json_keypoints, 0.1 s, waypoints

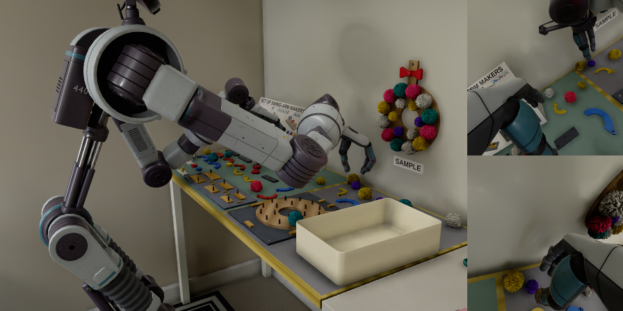R 857 -91 85, -2 -1 -100, 71 -70 -1, 36, tips 22 30 154, 34 87 155, 9 86 154. L 641 173 151, 0 1 -100, -100 0 0, 119, tips 21 14 152, 30 -130 154, 6 -130 154. Base. Camera -213 -1273 620, 42 86 -29, 89 -45 -5
{"right": {"points": [859.0, -90.1, 204.8, 837.1, -71.3, 85.0, 877.2, -110.7, 84.7], "thumb": [21.7, 29.8, 153.6], "index": [33.6, 86.8, 155.0], "middle": [9.1, 86.1, 154.1]}, "left": {"points": [641.2, 172.2, 271.0, 571.8, 173.2, 150.9, 710.8, 173.2, 151.0], "thumb": [21.4, 13.6, 151.9], "index": [29.9, -129.6, 153.6], "middle": [5.8, -130.1, 154.5]}, "base": [0.0, 0.0, 0.000]}

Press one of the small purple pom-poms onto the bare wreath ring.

{"right": {"points": [856.7, -91.4, 205.6, 835.2, -72.7, 85.7, 875.7, -112.2, 85.6], "thumb": [21.6, 30.1, 153.3], "index": [33.6, 87.2, 155.2], "middle": [9.1, 86.3, 154.2]}, "left": {"points": [640.4, 172.3, 271.6, 570.9, 172.3, 151.6, 709.9, 172.3, 151.5]}, "base": [-0.2, -0.4, 0.000]}
